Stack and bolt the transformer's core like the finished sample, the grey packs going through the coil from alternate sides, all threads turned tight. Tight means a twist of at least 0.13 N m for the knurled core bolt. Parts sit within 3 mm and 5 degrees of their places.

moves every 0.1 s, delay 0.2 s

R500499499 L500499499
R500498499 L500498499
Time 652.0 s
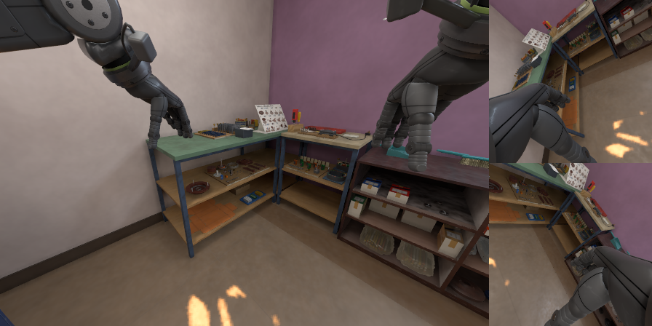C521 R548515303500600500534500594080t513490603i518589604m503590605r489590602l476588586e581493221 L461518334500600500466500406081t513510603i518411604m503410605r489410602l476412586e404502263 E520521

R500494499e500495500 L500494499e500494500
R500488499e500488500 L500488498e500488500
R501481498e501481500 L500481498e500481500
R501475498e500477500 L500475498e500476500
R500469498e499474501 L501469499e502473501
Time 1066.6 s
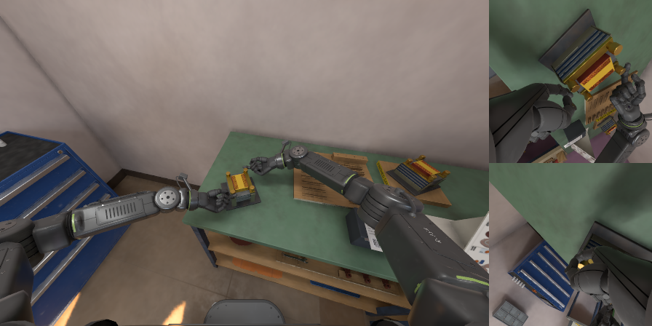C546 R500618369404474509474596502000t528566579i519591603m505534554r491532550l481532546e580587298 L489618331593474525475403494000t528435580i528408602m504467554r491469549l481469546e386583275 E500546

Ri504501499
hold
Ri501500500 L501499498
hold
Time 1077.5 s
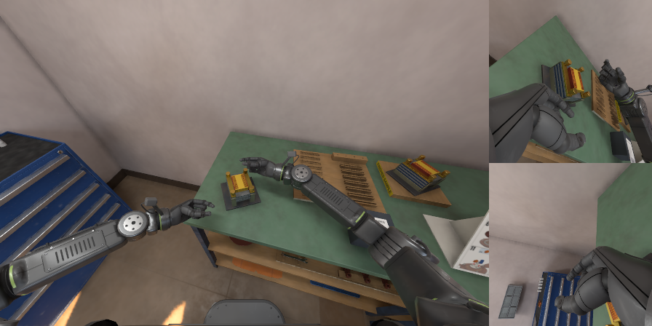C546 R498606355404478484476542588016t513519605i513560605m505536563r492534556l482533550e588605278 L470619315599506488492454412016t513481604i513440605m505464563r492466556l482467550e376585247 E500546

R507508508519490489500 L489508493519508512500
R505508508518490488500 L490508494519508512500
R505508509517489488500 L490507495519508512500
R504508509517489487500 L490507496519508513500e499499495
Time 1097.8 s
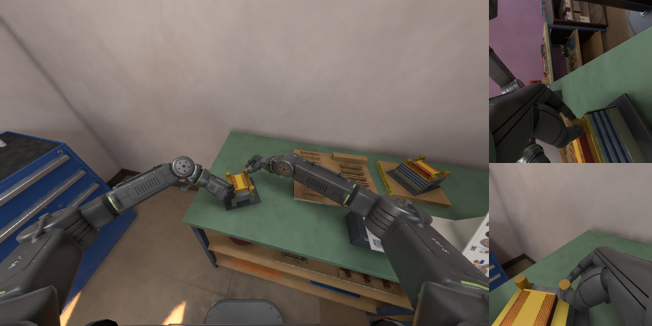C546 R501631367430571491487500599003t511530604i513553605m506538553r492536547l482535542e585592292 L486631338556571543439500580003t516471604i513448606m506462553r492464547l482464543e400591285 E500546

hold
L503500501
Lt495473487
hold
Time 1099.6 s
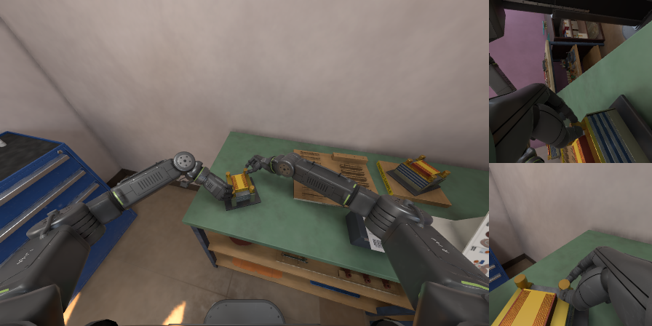C546 R501631367430571491487500599003t511529604i513553605m506538553r492536547l482535542e585592292 L485631337561571535450500587001t514471604i515453605m506462553r492464547l482464543e402591287 E500546

Rt501499500i500501500 Lt499502499i499497500
Rt501498500i500502500 Lt499502500i499497500
Rt502491500i500506500m500499503r500499503l500499503 Lt498508500i499491500m500501504r500500502l500501503
Rt502491500m500498506 Lt497509500m500501503r500501503
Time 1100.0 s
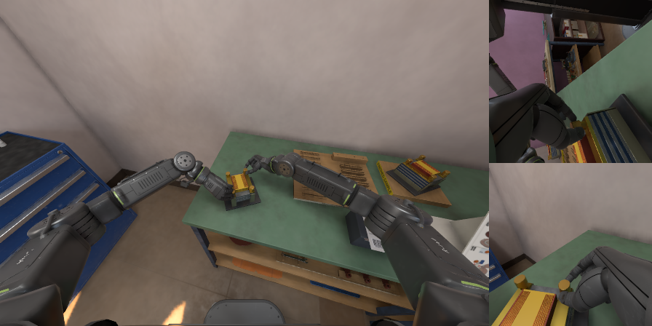C546 R501630367430571491487500599007t511527604i513555606m506538553r492536547l482535542e585592292 L485630338561571535450500587006t515474604i514448605m506462553r492464547l482464543e402591287 E500546

Rt501494500i500502500m500498506r500498506l501498505 Lt498506500i499495500m500502506r500502506l500501503
Rm499500506l500499502 Li500499500m499501506l501502504
Rr500500503 Lt500499501m499500505r500500503l500501503
Rm500500502r500500502l500500501 Lr500500502
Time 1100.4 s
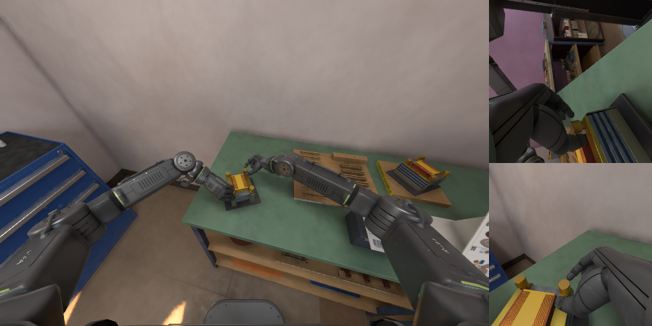C546 R501631367430571491487500599017t513519604i513560606m506536559r492534552l482533547e585592292 L485630338561571535450500587017t512482604i512440605m506464558r492466552l482466546e402591287 E500546

Rm500500502r500500502 Lt500499500m500500502r500500502l500500501
Rm500500501
Rl500500501 Lm500500501l501500501
Rl500500501
R500499498500499500500l501500502
R499499499500497500500
R499499499500494500500 Ll500501501
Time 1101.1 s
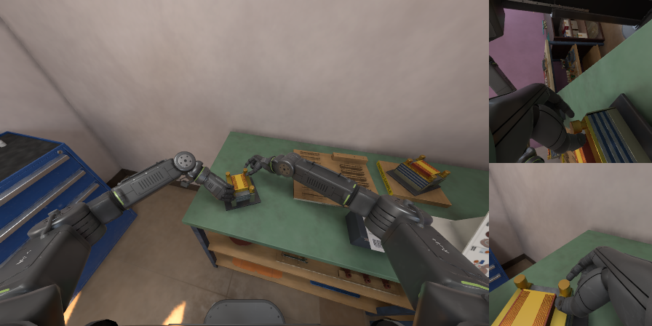C546 R501631367430571491487500599017t513519604i513560606m505536562r492534555l482533549e585592292 L485631338561571535450500587016t513481604i513440606m505464562r492466555l482467549e402591287 E500546

R498499500501491500500
R499499501501489500500
R500499501500487500500
R500499500500487500500
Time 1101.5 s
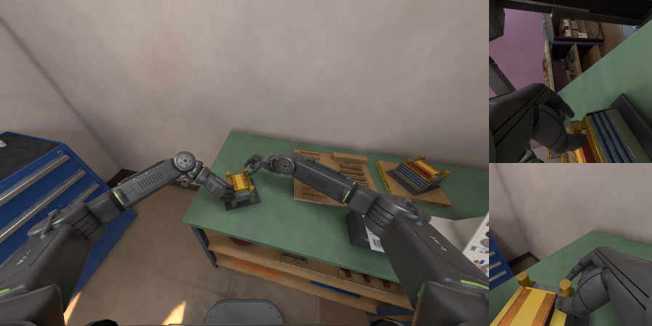C546 R500631367431571487481500598017t513519604i513559606m505536562r492534555l483533550e584591293 L485631338561571535450500587016t513481604i513440606m505464562r492466555l482467550e402591287 E500546

R499499500500487500500
R499499500500487500500
R499499500500486500500
R500499500500486500500
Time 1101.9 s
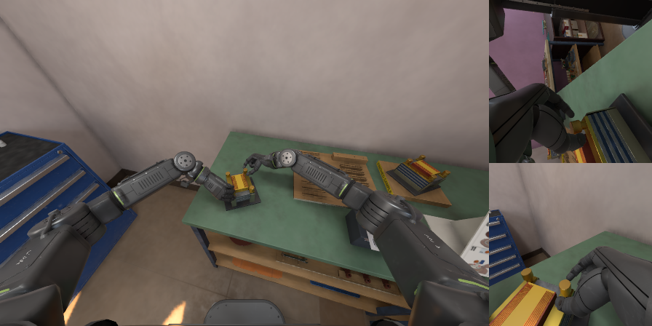C546 R500631367433571477467500594017t513519604i513559606m505536562r492534555l483533550e581591295 L485631338561571535450500587016t513481604i513440606m505464562r492466555l482468550e402591287 E500546

R499499500501485500500
R499499500500485500500
R499499500500485500500
R499499500500486500500
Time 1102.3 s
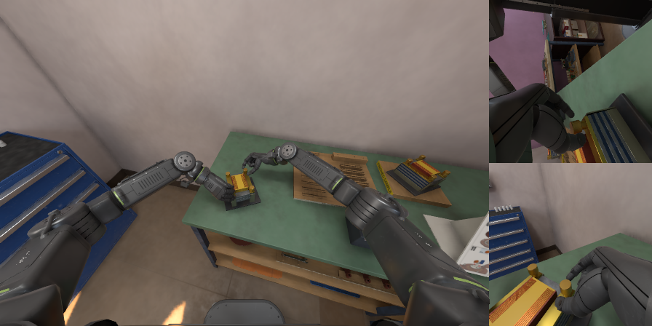C546 R500631367439571465450500587017t513519604i513559606m505536562r492534555l483533550e576591297 L485631338561571535450500587016t513481604i513440606m505464562r492466555l482468550e402591287 E500546

R499498500500487500500
R499499499500488500500
R500498500500489500500
R500499499500491500500
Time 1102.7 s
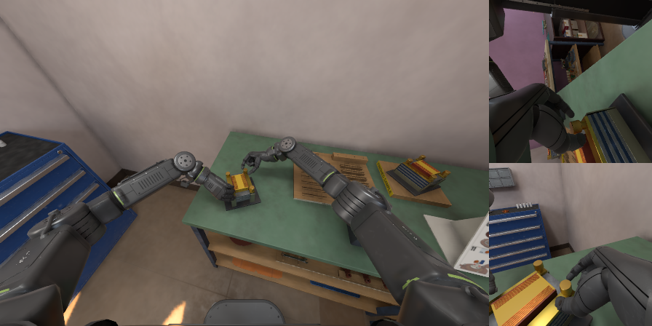C546 R500631367445571455437500577017t513519604i513559606m505536562r492534555l483533550e568590301 L485631338561571535450500587016t513481604i513440606m505464562r492466555l482468550e402591287 E500546

hold
R500499498
hold
hold
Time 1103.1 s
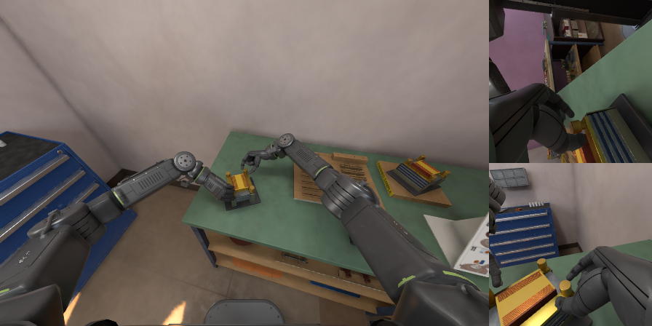C546 R500631367450571450429500571017t513519604i513559606m505536562r492534555l483533550e561587304 L486631338561571535450500587016t513481604i513440606m505464562r492466555l482468550e402591287 E500546

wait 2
Rt500505500i500494499
hold
Ri500495500
Rt500504500i500496500
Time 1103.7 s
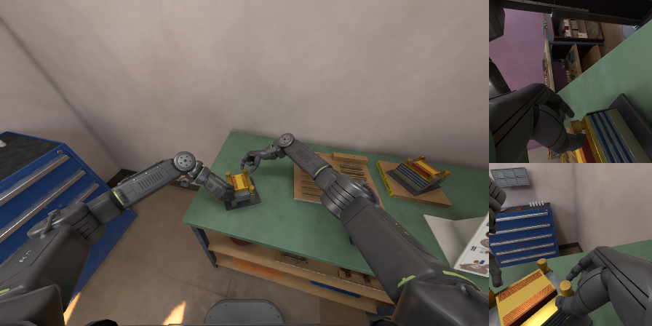C546 R500631367450571450429500571013t513521604i513557605m505536562r492534555l483533550e560587304 L485631338561571535450500587016t513481604i513440606m505464562r492466555l482468550e402591287 E500546

Ri500496500
Rt500503500i499500500
Rt500504500
Rt500505499i501493498
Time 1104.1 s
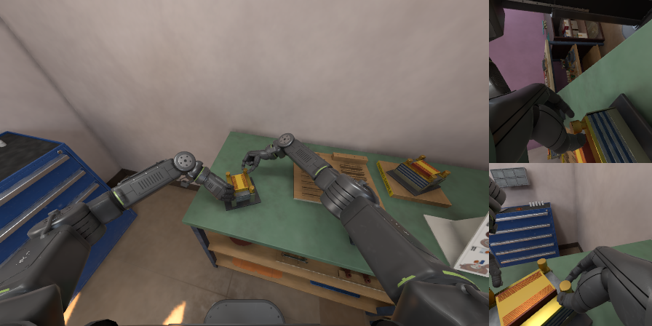C546 R500631367450571450429500571007t513525604i513554606m505536562r492534555l483533550e560587304 L486631338561571535450500587016t513481604i513440606m505464562r492466555l482468550e402591287 E500546

Rt501516494i503480493m500500498r500500498l500500498
Rt503526488i506471486m500500497
R501499498501501500500t504529486i507469484r500500497l500500498
R502499498501504500500i506470484m500500497l500500498
R502499498500508500500r500500498
R502499498500510500500m500500497r500500498l500500498
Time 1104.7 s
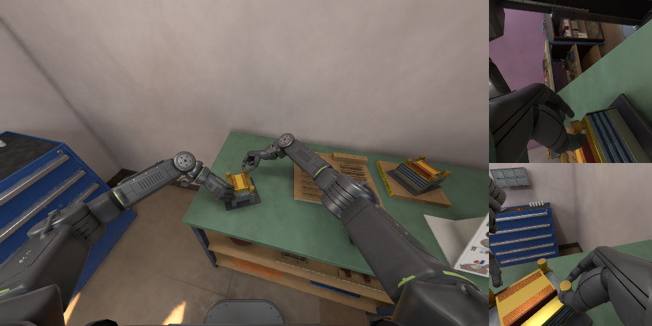C546 R500631367450571451430500571004t512528604i513551605m505537559r492534553l482533548e561587304 L486631338561571535450500587016t513481604i513440606m505464562r492466555l482468550e402591287 E500546

R502499498500511500500r500500498
R502499497500512500500e521505492
R501499497500513500500t504525488i505473486m500500498r500500498l500501498
R501499497500513501500t504521491i504476489m500500498r500500498
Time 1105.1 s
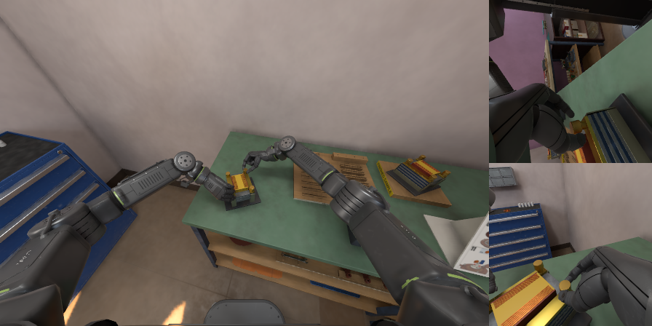C546 R500631367446571456437500577004t512528604i513552605m505537556r492534551l482533546e567589301 L485631338561571535450500587016t513481604i513440606m505464562r492466555l482468550e402591287 E500546

R501499497500513501500t505524489i505473487m500500498
R502499497500513501500t504520492i504478490m500501498r500501498l500501499
R502499498500513500500t504521491i504476489l500501499
R502499498500512500500t505523490i505474487
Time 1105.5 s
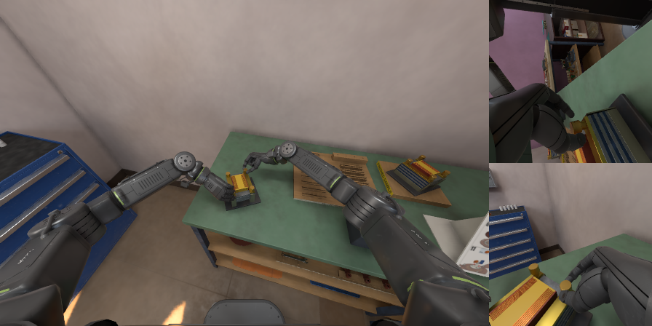C546 R500631367439571465451500587004t512528603i513552605m505537554r492534549l482534544e574591298 L485631338561571535450500587016t513481604i513440606m505464562r492466555l482468550e402591287 E500546

R502499498500512500500t507526488i506471485r499501499
R502499498501512500500t507527487i505469483
R502500498501512500500r499501500
R502500498500512500500t508527487r500501500e511494498
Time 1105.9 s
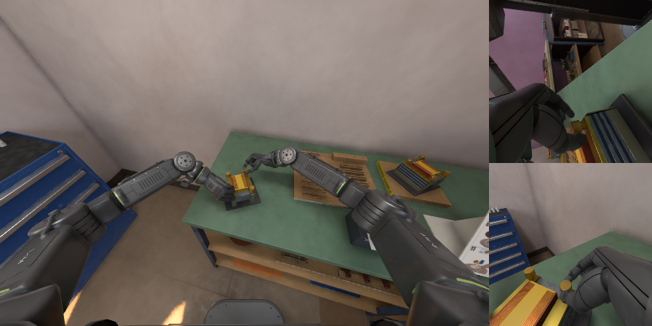C546 R500631367434571474463500593003t511529603i514552605m505538553r492535547l482535543e579591296 L486631338561571535450500587016t513481604i513440606m505464562r492466555l482468550e402591287 E500546

R502500498500512500500i505470484
R502500498500511500500
R502499499500510500500
R502499499500509500500
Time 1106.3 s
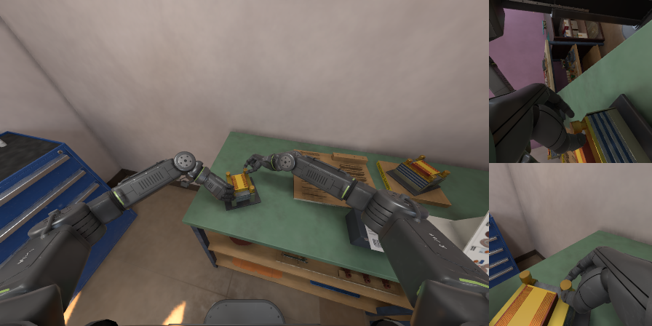C546 R500631367432571483476500597003t510530603i514552606m505538553r492536547l482535543e584590295 L486631338561571535450500587016t513481604i513440606m505464562r492466555l482468550e402591287 E500546

R502499499500507500500t510525488i505469483
R502500499501505500500
hold
hold
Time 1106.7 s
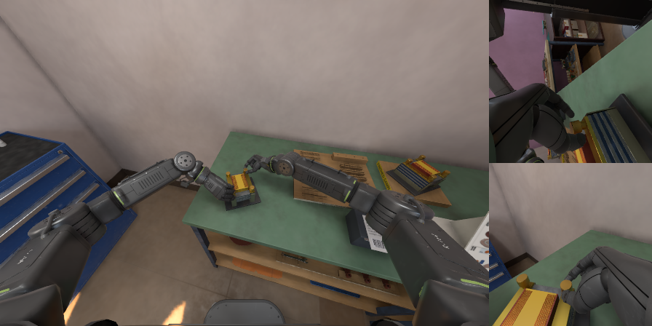C546 R500630367430571489485500599002t509530602i514553606m505538553r492536547l482535543e586589294 L486631338561571535450500587016t513481604i513440606m505464562r492466555l482468550e402591287 E500546

Rt511525488
hold
Rt509519492i503475489
Rt503507498i501491497
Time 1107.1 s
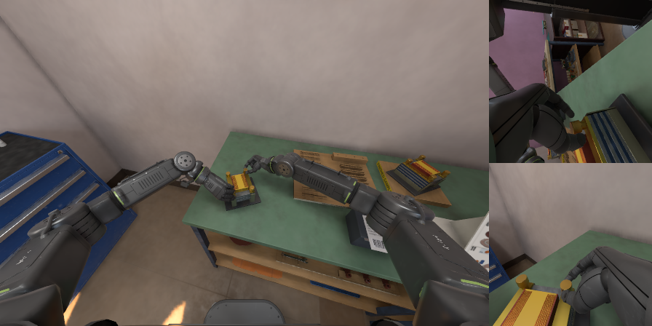C546 R500631367430571491486500599002t510530602i514553606m505538553r492536547l482535543e586590293 L486631338561571535450500587016t513481604i513440606m505464562r492466555l482468550e402591287 E500546

R501499500t499500500i500501500
Rt499499500i499501500
Rt500498500i500501500
Rt500498500i500502500
Rt501494500i500505499m500500501r500499501l500499501
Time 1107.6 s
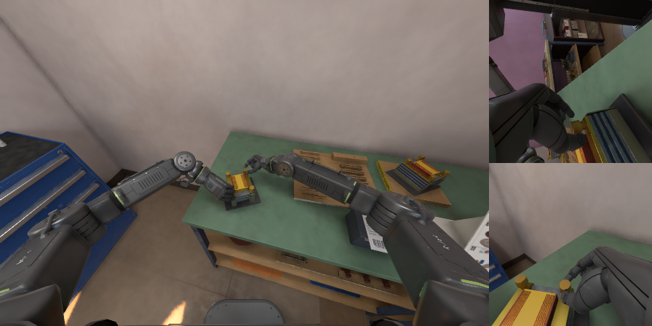C546 R500630367430571491487500599005t509528603i514555606m505538553r492536547l482535543e586590293 L485631338561571535450500587016t513481604i513440606m505464562r492466555l482468550e402591287 E500546

Rt502492501i499505499m500499505r500498503l500500502
Rt503493501i499503499m500500505r500498505l500499503
Rt502496501i499501500m500500505r500500504l501498503
Ri499500500m500500505r500500503l501499504
